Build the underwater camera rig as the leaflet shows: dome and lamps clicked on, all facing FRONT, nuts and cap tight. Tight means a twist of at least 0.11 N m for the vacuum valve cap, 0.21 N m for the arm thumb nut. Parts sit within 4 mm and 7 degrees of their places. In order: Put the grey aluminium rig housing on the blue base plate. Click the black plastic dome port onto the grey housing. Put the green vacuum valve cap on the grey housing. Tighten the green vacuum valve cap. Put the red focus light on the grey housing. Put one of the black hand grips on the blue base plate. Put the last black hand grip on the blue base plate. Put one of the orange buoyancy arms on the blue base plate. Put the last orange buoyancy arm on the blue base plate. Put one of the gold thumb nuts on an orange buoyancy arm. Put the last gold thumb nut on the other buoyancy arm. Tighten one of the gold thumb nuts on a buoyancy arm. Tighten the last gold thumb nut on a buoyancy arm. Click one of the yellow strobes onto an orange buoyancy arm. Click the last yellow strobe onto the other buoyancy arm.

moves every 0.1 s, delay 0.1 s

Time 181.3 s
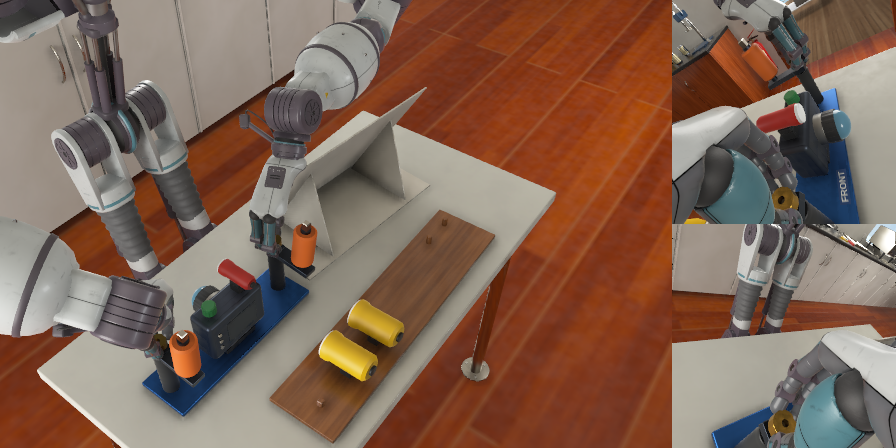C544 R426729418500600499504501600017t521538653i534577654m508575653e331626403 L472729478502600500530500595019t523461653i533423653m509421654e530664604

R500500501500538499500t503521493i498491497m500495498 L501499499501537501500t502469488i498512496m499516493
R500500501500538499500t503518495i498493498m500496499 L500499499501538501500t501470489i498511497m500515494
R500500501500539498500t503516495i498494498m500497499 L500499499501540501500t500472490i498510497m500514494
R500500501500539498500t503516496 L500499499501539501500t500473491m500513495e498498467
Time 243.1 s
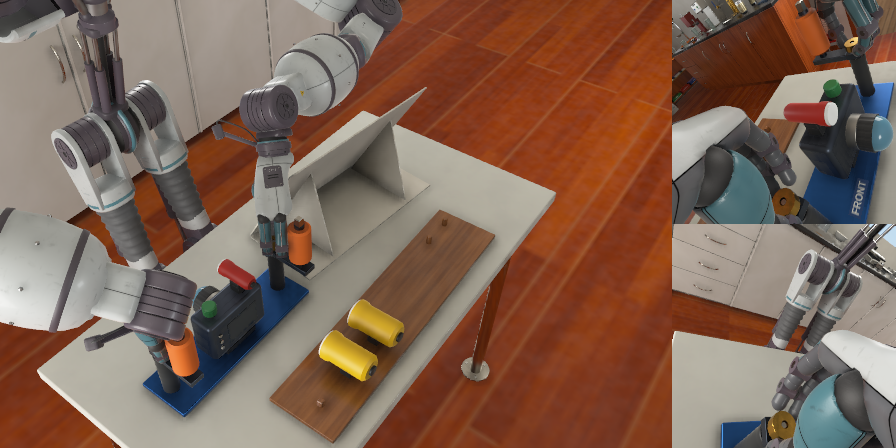C544 R426729417500600500463500593030t521532653i534582654m509583654e343625401 L472729478500600500482500598031t521468653i534417654m509416654e522680605

L500500500500496500500
L500500500500495500500
hold
hold
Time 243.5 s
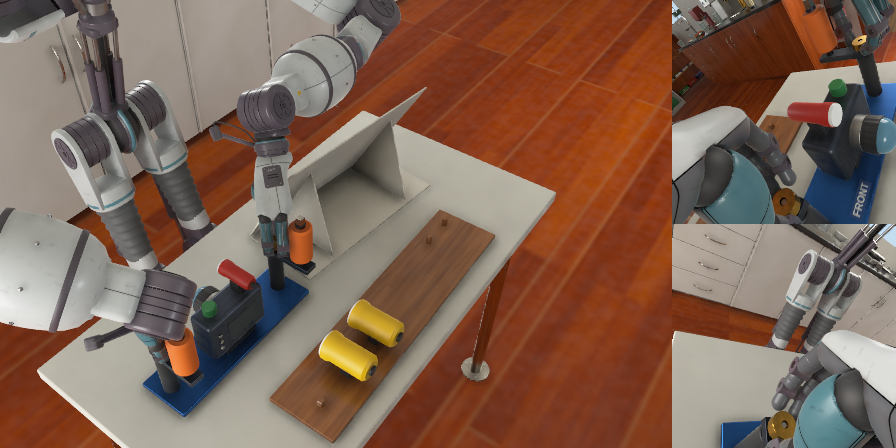C544 R426729417500600500463500593030t521532653i534583654m509583654e343625400 L472729478500600500477500597031t521468653i534417654m509416654e521681605

R500500500500501500500t500502500m500499500 L500501500500501500500t500499500i500501500m500502500
Rt500505500i500497500m500496500 L500501500500502500500t500496500i500505500m500505500
R500500500500502500500 L500501500500502500500
R500500500500503499500t500504500m500496500 L500500500500503500500t500496500i500505500m500505500
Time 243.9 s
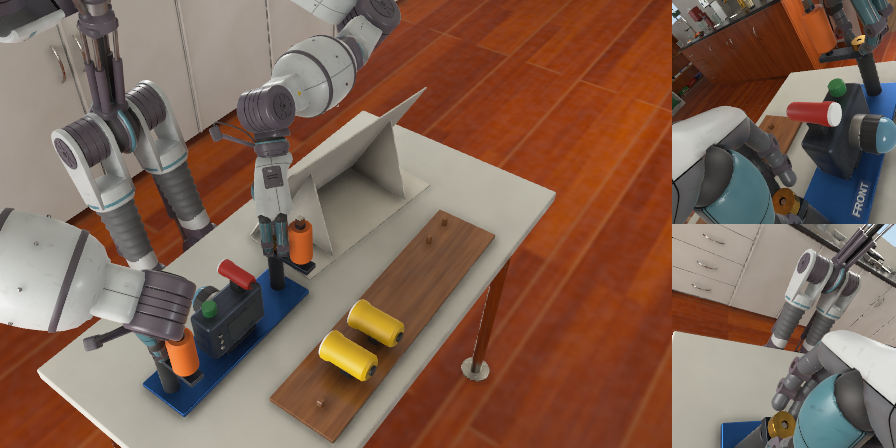C544 R426729417500600500463500593026t521535653i534581654m509581654e343625401 L472729478500600500478500598026t521466653i534419655m509419655e521681605

R500500501500503500500t500499500i500497501m500497500 Lt500501500i499500500m500501500
R500500501500504500500t501506498i499499500m500498499 L500500500500504500500t501487496i499505498m499506497
R500500500500509500500t502521494i499493498m499492497 L500500500500510500500t503473491i498512496m499513494
R500500500500517500500t504534488i498487495m499486494 L500500500500519500500t504465487i498516494m499517492
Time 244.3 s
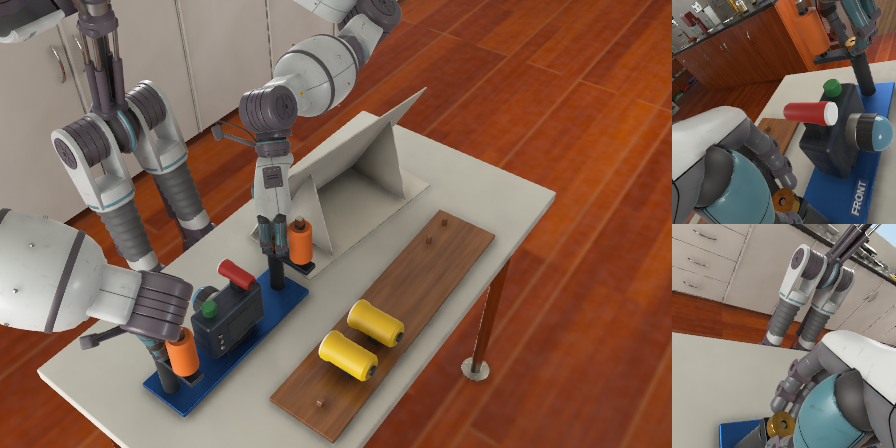C544 R426729418500600500469500595022t522536653i533579654m509578654e342625401 L471730478500600500483500599021t522463652i533423654m509421654e521681605

R499500500500528500500t503530490m499488495 L500499500500530500500t503466487
R499500501500536499500t504530489i498486495m500488495e466497506 L500499500500538500500t502465487i498515495m499517493
R499500501500539499500t503528490i498488496m500490496 L500499500500541501500t502467487i498514495
R499500501500538499500t503525491i498490496m500492496 L500499500501540501500t501470489i498513496m499515494
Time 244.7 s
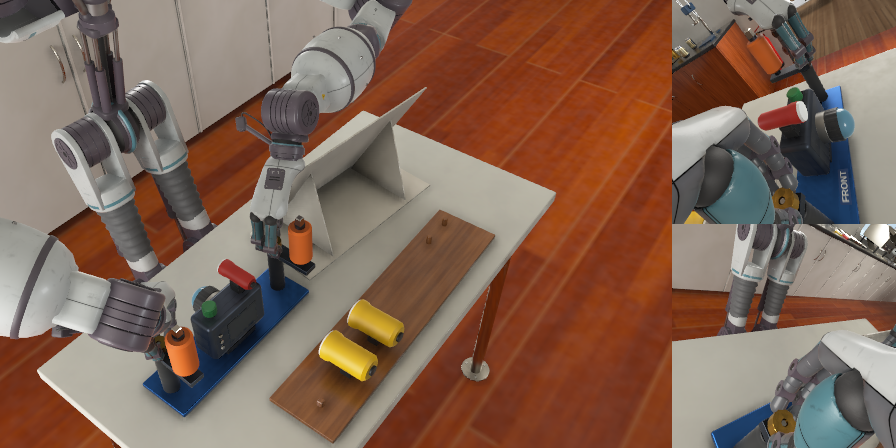C544 R426730417500600499508501600017t521539653i534578654m509576653e333625402 L472730478502600500526499597018t523462652i533425653m509422654e527671605

R499500501501537499500t503522493i498491497m500493497 L500500499501539501500t501474490i498511496m500514494
R499500501501536499500t503520494i498492498m500494498 L500500499500539501500t500478492i498510497m500512495
R499500502500537499500t503519494i498492498e465494511 L500500499500540501500t500481494i499508498m500510496
R500500502500540499500t503518494 L500500499501542501500t499482494i499507498
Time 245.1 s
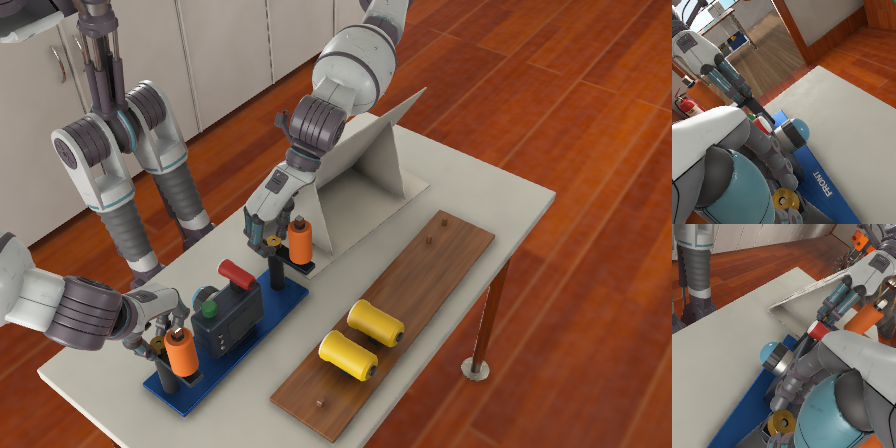C544 R426730417499600500556501583018t520539653i534578654m509576653e319625406 L472730478501600499572500569019t523462652i533424654m509422654e532659598

R500500502500539498500i498492498 L499500499501541501500t499483495i499506498m499509496
R500500501500535498500t503517495i499493498m500495498 L499500499501538501500t499484495
R500500501499532499500t503518495 L499500499501534500500t499482495
R500500501500528499500i499492497m500494497 L499500499501530500500t499480494i499507498m500510496
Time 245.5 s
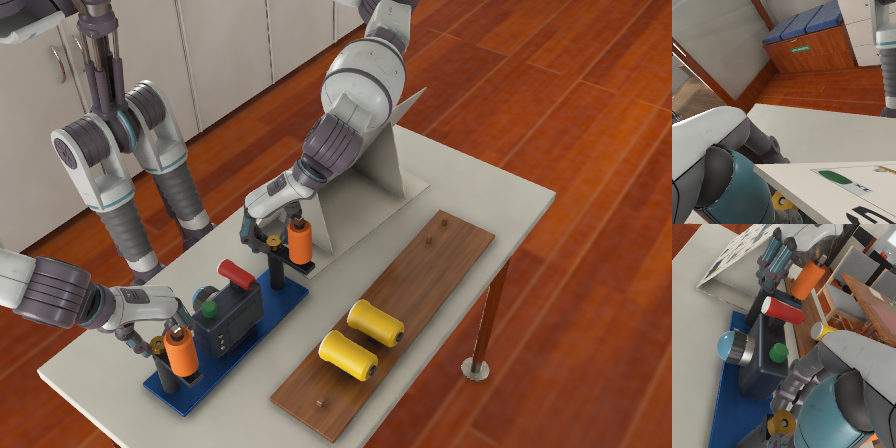C544 R426730417499600500590501544018t521538653i534578654m509576653e307622410 L472729478500600499598500522019t522463653i533424654m508422654e531659586

R501500501500524499500t503519494 L499500499501526500500t500477493i499509498m500511496
R501500501500517499500 L499500499501518500500t500476492i499509497
Rt504520494i498492498 L499500499501509499500
Rt504522493i498491497m499493497 Lt499478493i498508497
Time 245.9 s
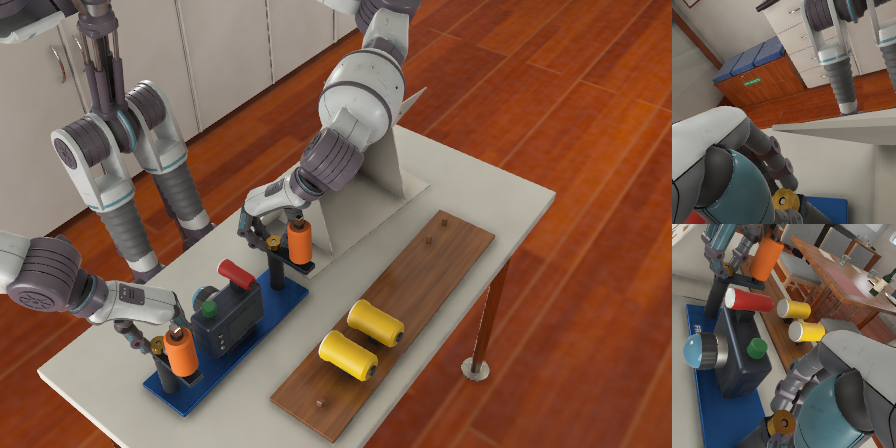C544 R426730417500600500599500516018t521538653i534578654m509576653e301622413 L472729478500600500600500491019t523463653i534425654m509422654e529659576

Rt504523492m499492497 Lt499479494i499507498m500510496
hold
Rt503516495i499493498m500495498 Lt499486496i499505498m500507497
R501499501500499499500t501505499i500498499m500499499 Lt500496499i499502499m500502499
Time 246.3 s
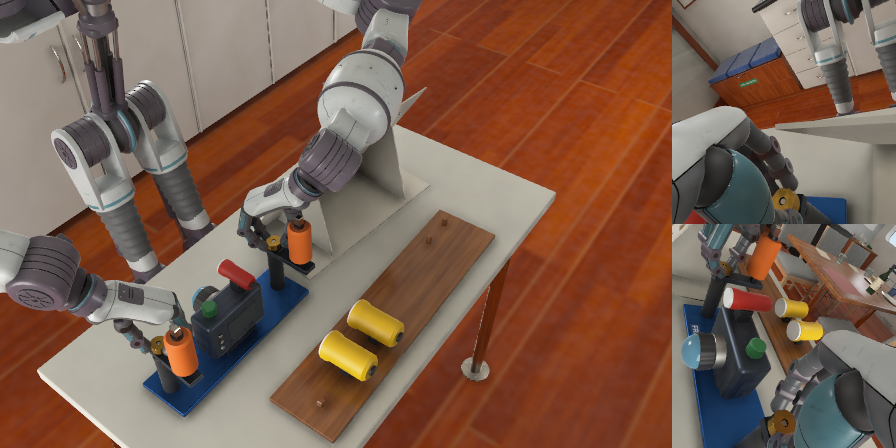C544 R426730417500600500599500516018t521539652i534578654m508576653e301622413 L472729478501600500600499490019t523463653i534425654m509422654e529659575

R501500501500498500500t500499500i500501500m500501500 L499500500t500501500i499500500m499500500
R501500501500498500500 Li500499500m500499500
R501500501500495500500t500499500i500501500m500501500 L499500500500498501500m500499500
R500500500500488500500i500501500m500502500 L499500500500490501500t500500499i500499500m500499500e503498509
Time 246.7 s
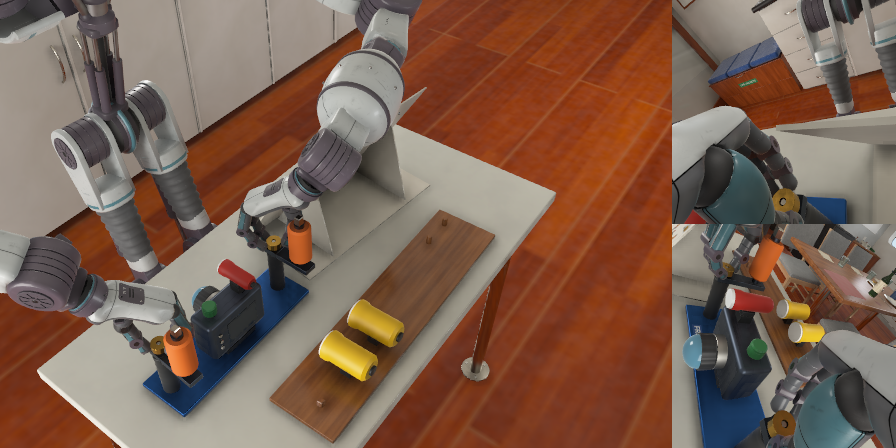C544 R426730417500600500598500518022t521536653i534579654m508577653e301622413 L472729478501600500600499490023t523465653i533423654m509421654e529659575

R500500500500479500500t500499500i500503500m500503500 L500500500500480500500t500502500i500497500m500497500
R501500500500472500500i500502500 L500500500500473500500t500501499
R501500501500469500500t500499500i500501500m501502500 L500500501500469500500m500498500
R501500501500467501500i500499500 L500500501499467500500
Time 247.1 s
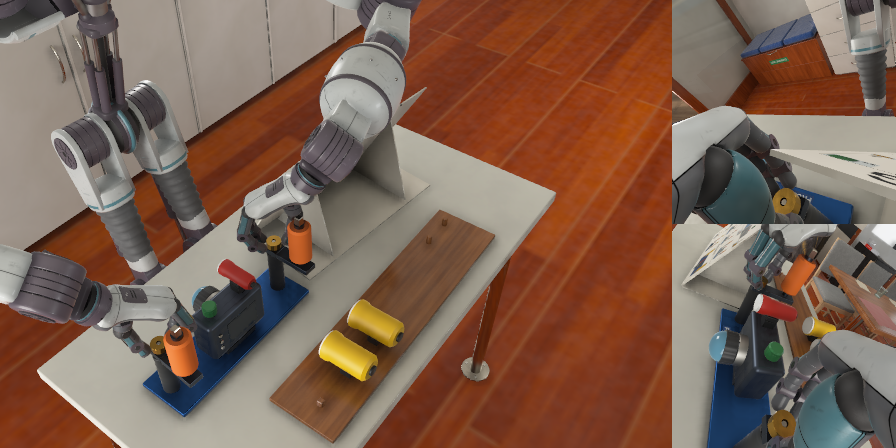C544 R426730417501600499588500547026t521534653i534581654m508580653e304622411 L471729477500600501598499519027t523467653i533421654m509418654e530658581

R501500500501463501500m501500500 L500499501499464500500e505498535
R501500500501459501500t500500499m500499500 L500500501499460501500
R501500500501457501500 L500499500498458501500e494521538
R500501500500458501500 L499501501498459501500t499499501i500498500m500499500e484541538
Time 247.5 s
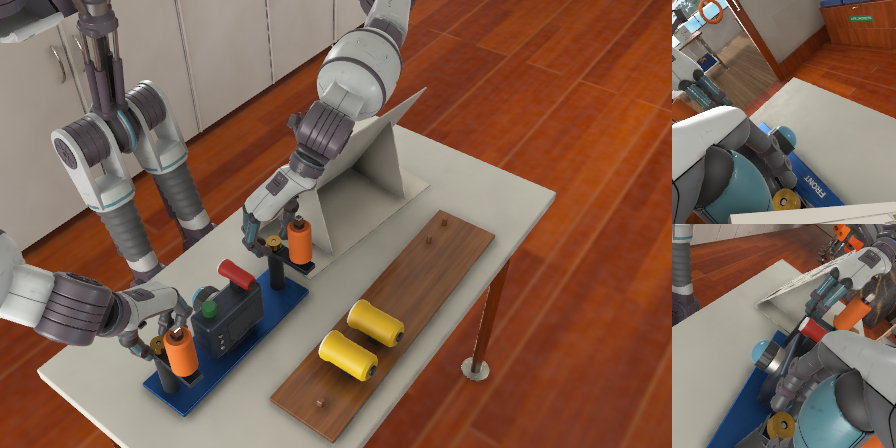C544 R426729417502600500553500585026t521534653i534580654m509580653e315625407 L472729478500600501576499565028t523467652i533420654m509418654e532658593

R500501500500459502500t500501500 L499501501499459500500t499500501
R501499500499459501500e542502490 L501498500499459499500i500498501
R501500500499458502500 L500499500499459499500i500498501
R500501500499463502500 L500500500499463499500
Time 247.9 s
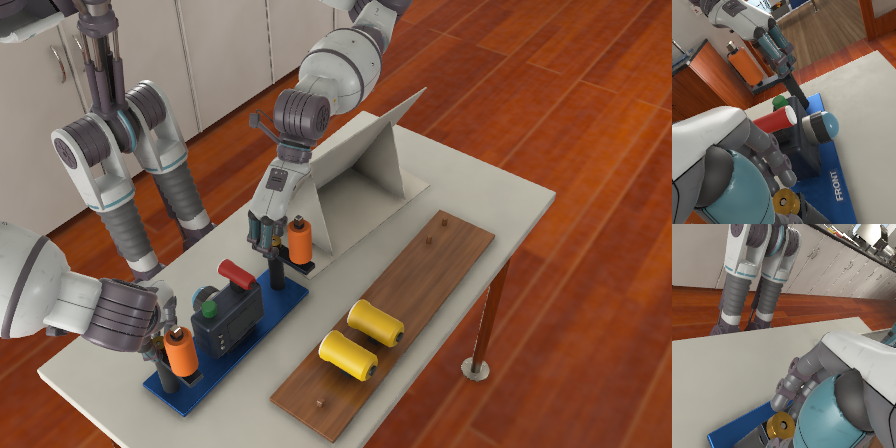C544 R426729418502600500498500600026t521534652i534580654m509580653e330627403 L471729478499600501529499596029t522467653i533418654m509417654e527671605

R500501500500470502500 L500500500499469499500
R500501500500482502500e520499497 L500499500499481499500
R500501500499492502500
R500500499499498501500t499502500 L500500500
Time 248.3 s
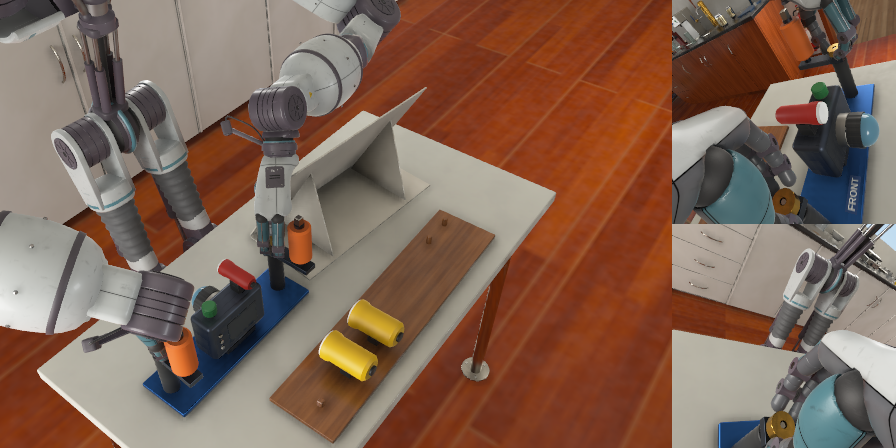C544 R426730418501600501463500593026t521534652i534580654m509580653e341628401 L471729478499600500493500600030t522467653i533417655m509417654e521682607

L500501500500500499500
hold
Rt499501500 L500500500
hold
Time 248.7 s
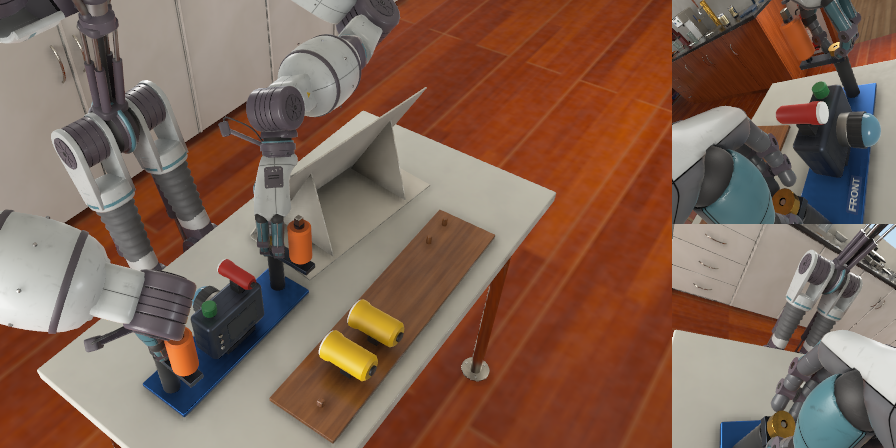C544 R426729417501600500462500593025t521535653i534580654m509580653e342627401 L471729478500600500493500600030t522467653i533417655m509417654e520682607

R500500501500499500500
R500500501500497500500
R500500500500493500500
R500500500500492500500
R500500501500494501500
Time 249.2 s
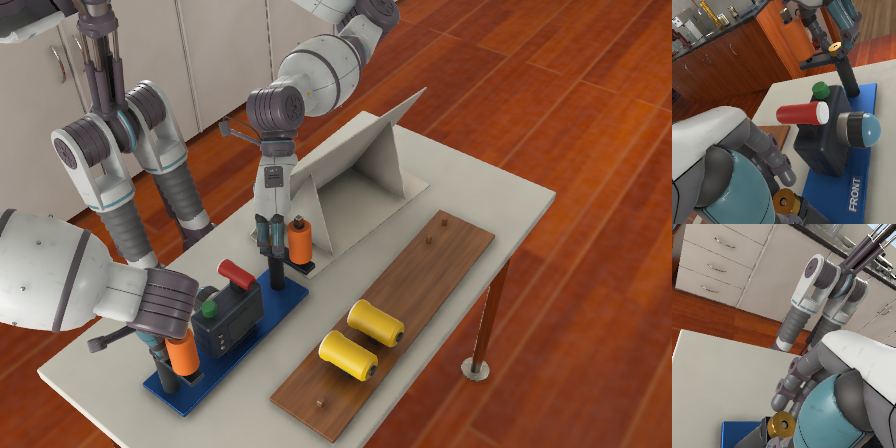C544 R426729417501600500457500590025t521534653i534580654m509580653e343627401 L471729478500600500493500600030t522467653i533417655m509417654e520682607

R500500501
hold
hold
R500500500500499500500
R501500500500498500500
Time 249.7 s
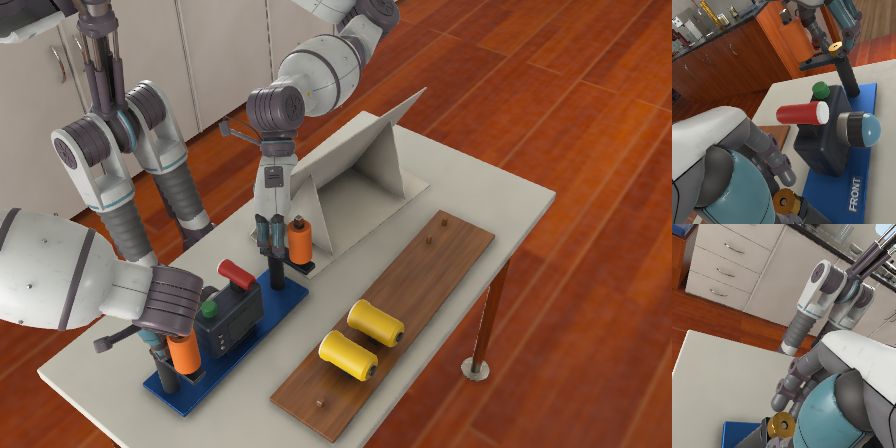C544 R426729417500600500453500588026t521534653i534580654m509580653e344627400 L471729478500600500493500600030t522467653i533417655m509417654e520682607

R501500500500496500500t499502499
R501500500500495500500
R500500500500496500500
hold
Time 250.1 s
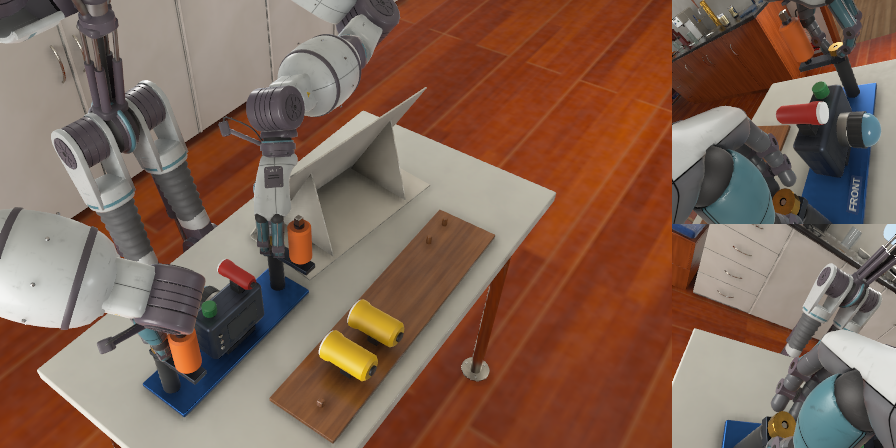C544 R426730417501600500449500586025t521535653i534580654m509580653e345627400 L471729478500600500493500600030t522467653i533417655m509417654e520682607

R501500501
hold
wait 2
R501500501500500501500t500499501i499500501m500499502
R501500501500501501500i499498501m500498502
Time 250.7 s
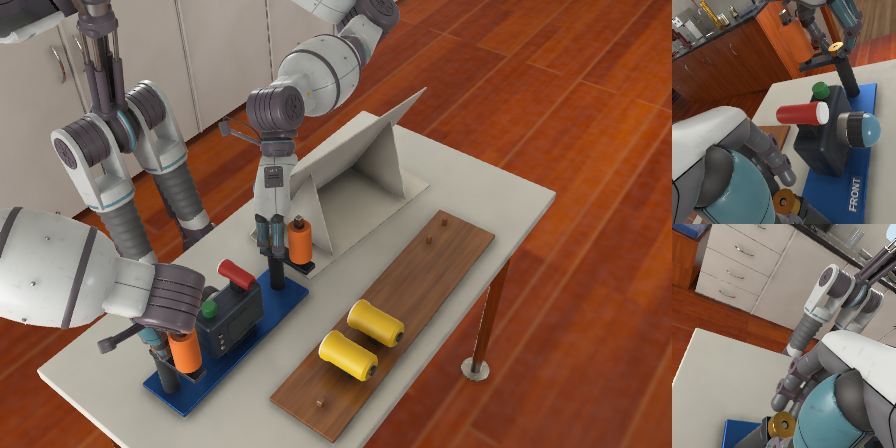C544 R426730417501600500449501586025t521534653i534580654m509580653e345627400 L471729478500600500493500600030t522467653i533417655m509417654e520682607

R501500501500502501500i500497501m500497501
R500500500500502501500t501504499i500499500m500499499
R500500500500502501500t501516496i499495498m500495497
R500501500500504500500t502525492i498491496m499491495
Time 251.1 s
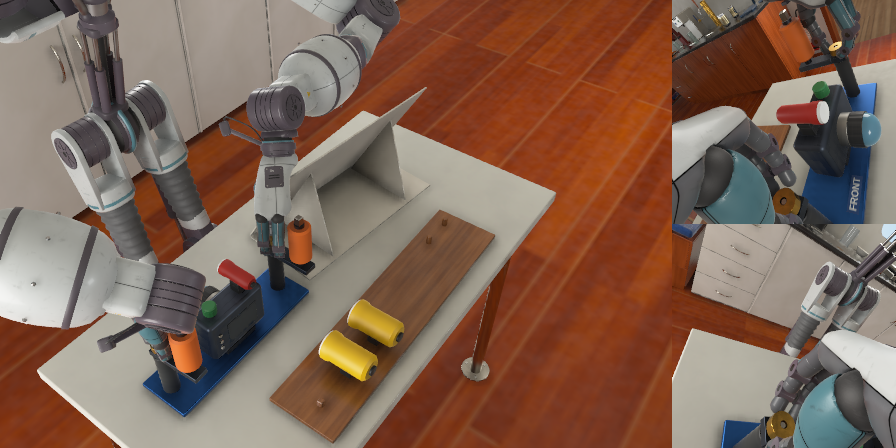C544 R426730418500600500451500587024t521534653i534579655m509578654e345628400 L472729478500600500493500600030t522467653i533417655m509417654e520682607

R500500500500510500500t502521494i499492497
R499500500500518500500t503526492i499490497m499489496e486498501
R499500501500529500500t504531489i498487496m500486495
R499500501500538500500t505535487i498485495m500485494
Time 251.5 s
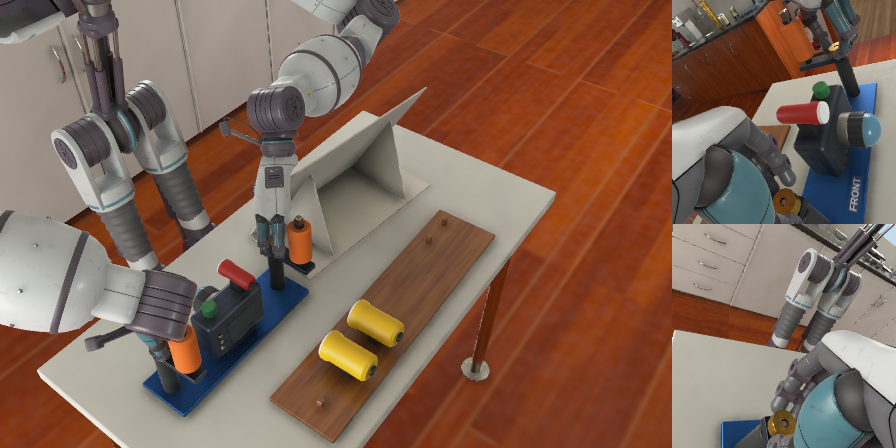C544 R426730417500600499463501593020t521537652i533577654m508577653e342627401 L472729478500600500493500600030t522467653i533417655m509417654e520682607

R498499501501543499500t505533487i498486495m500487494e459497508
R498500501501544499500t505531489i498488496m499488495
R499500501500544499500t505527490i498490496m499489495
R499500501500544499500t506523492i498491497m500490496
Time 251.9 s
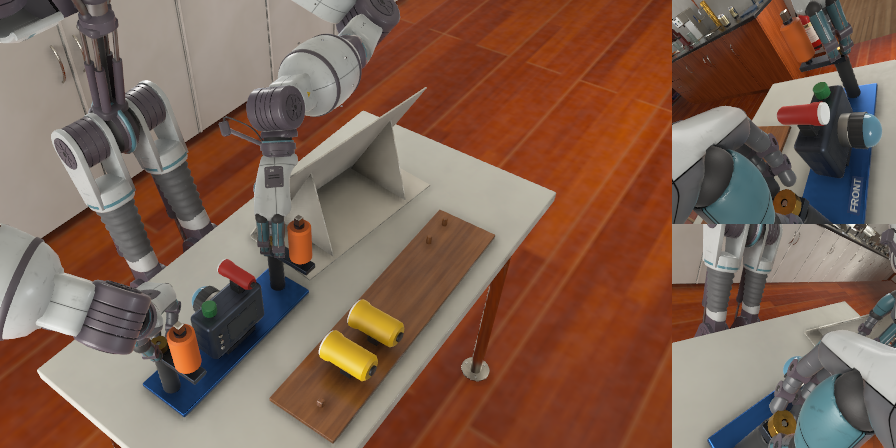C544 R426730417499600500525500597018t519538652i534576653m508576653e328626403 L472729477500600500493500600030t522467653i533417655m509417654e520682607

R499500501500544499500t506521494i498493498m500492497
R499500501500542498500t506519494e462491513
R500499502500535498500t505518495i498493498m500493497
R500499502500526498500t505517495i498493498
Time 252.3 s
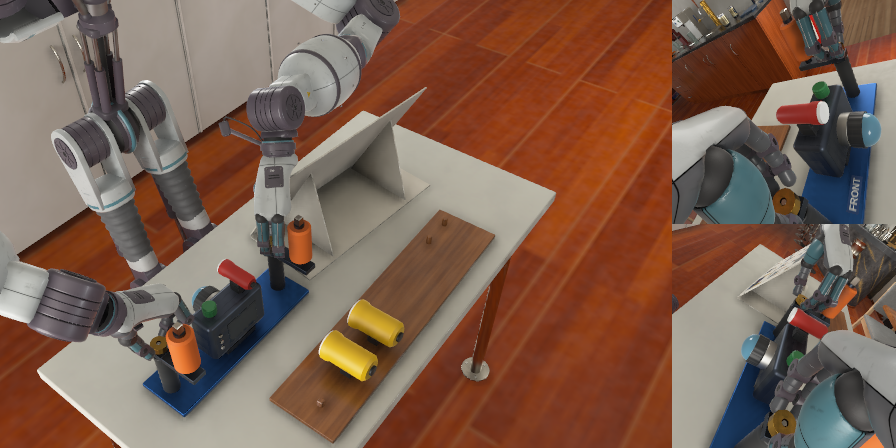C544 R426730417499600500570501571018t520538652i534577654m508576653e313624408 L472729478500600500493500600030t522467653i533417655m509417654e520682607

R500500502500515499500
hold
Rt505520494i498492497m500492497
hold
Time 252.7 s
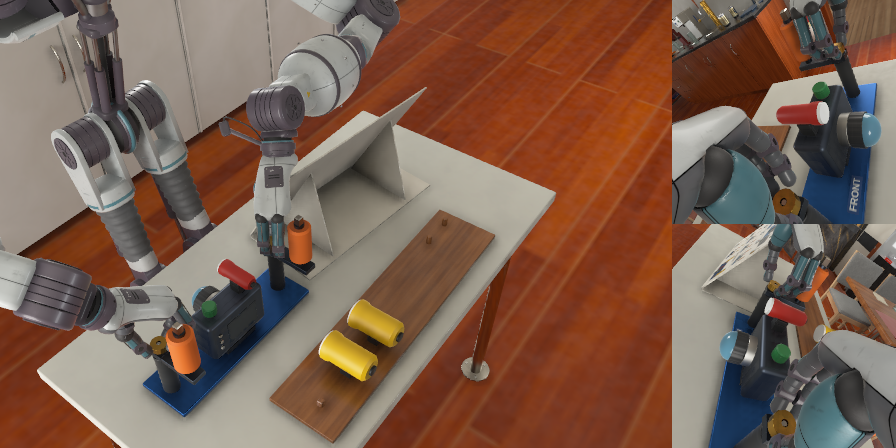C544 R426730417500600500585500552019t520537652i534577654m508576653e307623410 L472729478500600500493500600030t522467653i533417655m509417654e520682607

Rt506521493i498491497
Rt503511497i499496499m500496498
Rt500499500i500500501m500499500
Ri500501500m500501500
hold
R500500501t501500500i500501500m500501500
Rt501500500i500501500m500502500
Rt501499500i500503500m500503500
Rt501499500i500502500m500503500
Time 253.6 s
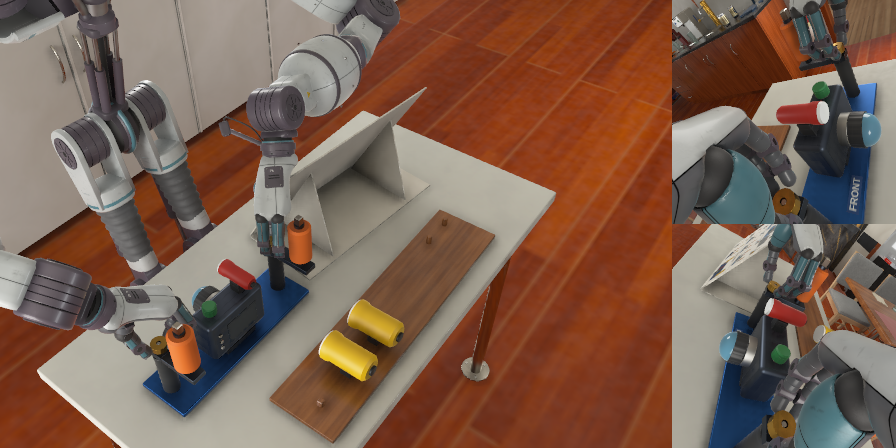C544 R426730417500600500585500552024t520535653i534579654m508578654e307623410 L472729478500600500493500600030t522467653i533417655m509417654e520682607

Ri500501500
Rm500501500
Rm500499500
hold
R500500500500495500500
R500500500500486500500t499500500
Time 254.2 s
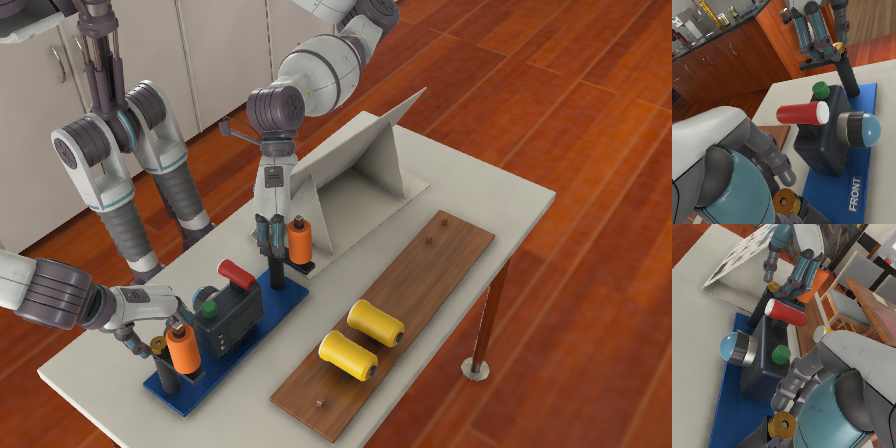C544 R426730418500600500585500552026t520534653i534581654m508580654e307623410 L472729478500600500493500600030t522467653i533417655m509417654e520682607

R500500500500474500500t500499500i500501500m500502500
R501500500500462500500
R501500500500454501500e542504485
R501500500500451501500
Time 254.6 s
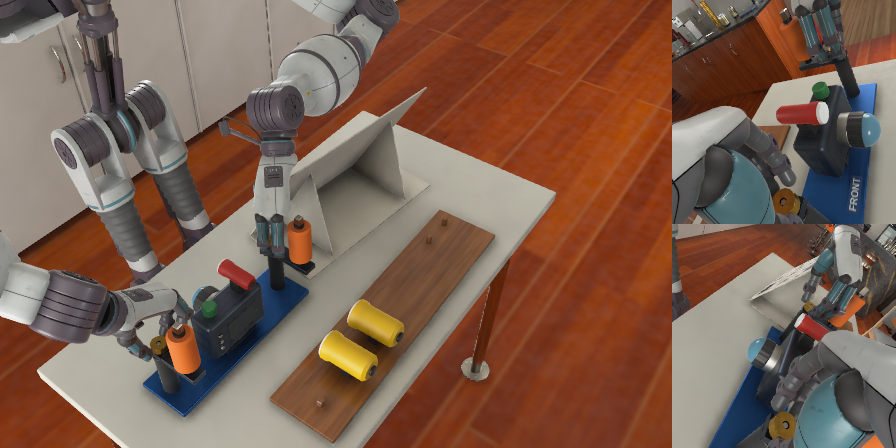C544 R426730418501600499557500582028t520533653i534581654m508582654e313625408 L471729478500600500493500600030t522467653i533417655m509417654e520682607

R501499499500451501500t501500500i500501500m501501500
R501500500500451502500i500501501m501501501
R501500500500456502500e545503491
R501500500500466502500
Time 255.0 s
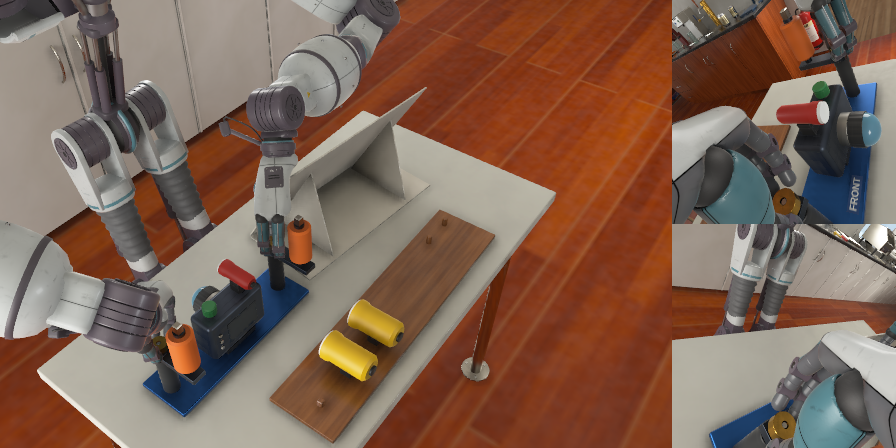C544 R426730418502600500493500600030t521533653i534583655m509583654e331627403 L472729478500600500493500600030t522467653i533417655m509417654e520682607

R500499499499478502500
R500500500499489501500
hold
R500500500500500501500
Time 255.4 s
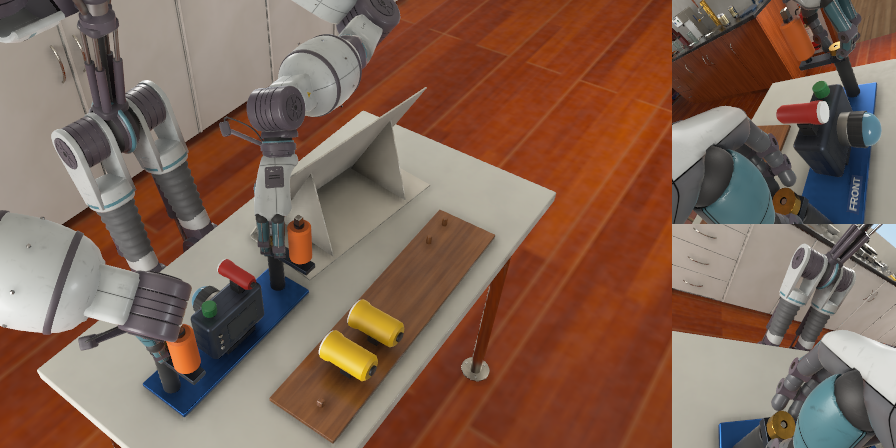C544 R426730418501600500467501594030t521533653i534583655m509583655e340627401 L472729478500600500493500600030t522467653i533417655m509417654e520682607

hold
hold
L500501500
hold
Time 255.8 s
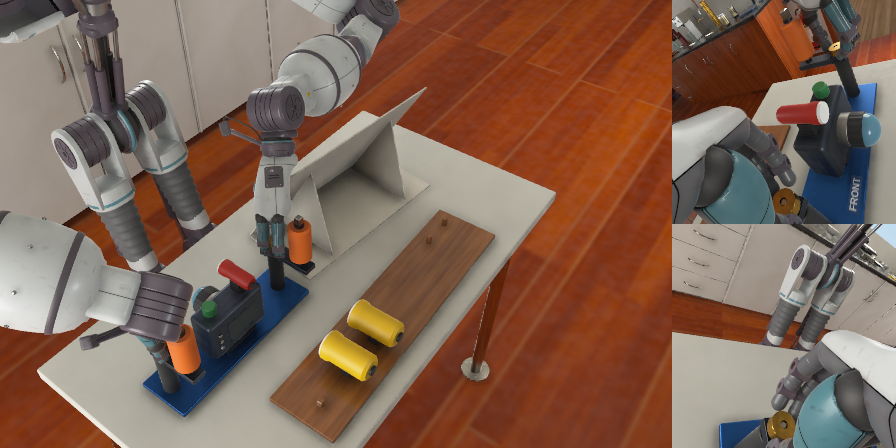C544 R426730418500600500467500594030t521533653i534583655m509583655e341627401 L472729478500600500493500600030t522467653i533417655m509417654e520682607

L500501501500498500500
L500500500500496500500
L500500500
hold
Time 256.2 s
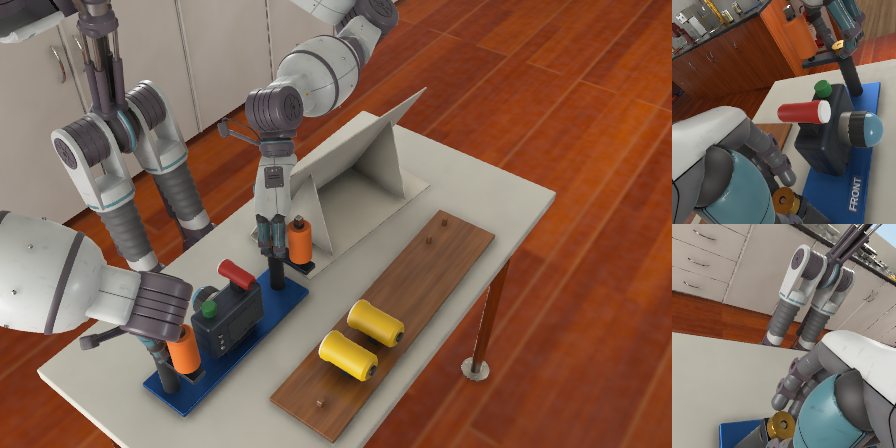C544 R426730418500600500467500595030t521533653i534583655m509583655e341627401 L472730478500600500490500600030t522467653i533417655m509417654e520683607

hold
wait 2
L500500500500498500500
L500500500500496500500
hold
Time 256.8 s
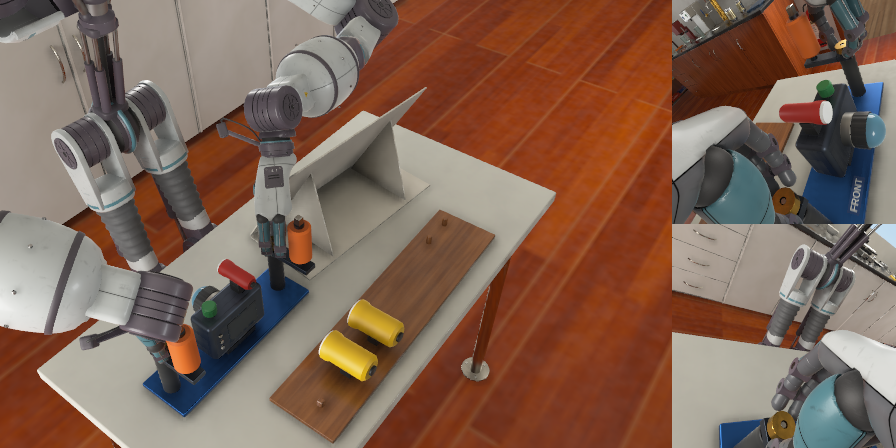C544 R426730418500600500467500595030t521533653i534583655m509583655e341627401 L472729478500600500488500599030t522467653i533417655m509417654e520683607

hold
Ri500497500m500498500
Rt500504501i500494500m500495500
Ri500494500m500494500
Rt500504501i500494500m500494500
